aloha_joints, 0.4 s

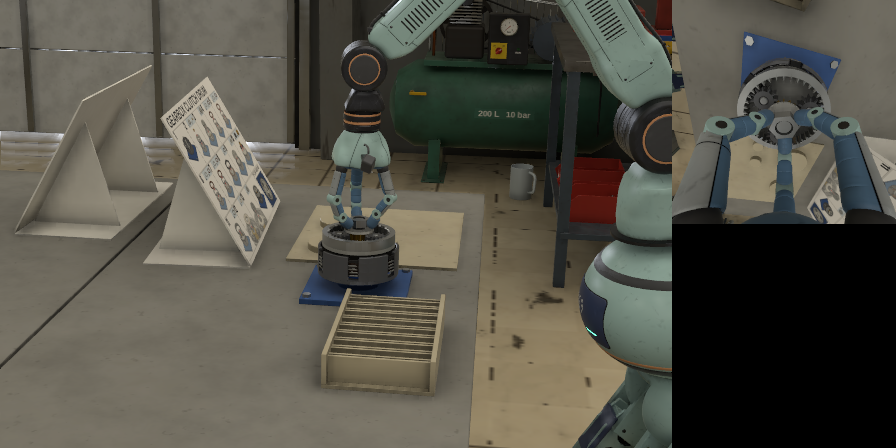R joints 2 19 108 0 44 25, 448 -14 118, 1 0 -100, 90 -44 1, 27, tips 0 -22 146, 18 11 145, -18 11 146. Torso joints 271. Base. Camera 548 1740 644, -3 -96 -29, -100 3 1
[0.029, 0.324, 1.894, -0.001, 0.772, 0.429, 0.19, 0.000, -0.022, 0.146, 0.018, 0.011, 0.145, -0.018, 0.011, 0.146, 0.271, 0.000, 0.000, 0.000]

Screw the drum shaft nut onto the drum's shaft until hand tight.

[0.026, 0.322, 1.900, -0.003, 0.766, 1.324, 0.08, 0.000, -0.019, 0.145, 0.013, 0.009, 0.143, -0.012, 0.004, 0.143, 0.271, 0.000, 0.000, 0.000]
